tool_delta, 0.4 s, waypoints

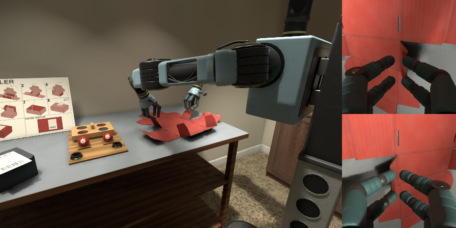R 124 310 1109, -35 89 -30, -67 -46 -58, 4, tips 18 -12 130, 19 8 129, -19 9 129, -19 -11 129. L -86 310 929, 34 89 30, -68 46 -58, 9, tips 18 12 130, 19 -14 131, -19 -14 131, -19 12 130. Base. Camera 385, 1 30 95, 100 -2 0

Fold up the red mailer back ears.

R500521499502500500507t500498502i500505502m500505502r500496502 L500478499498500500500t501499500i500500500m500500500r500500501 B500500500
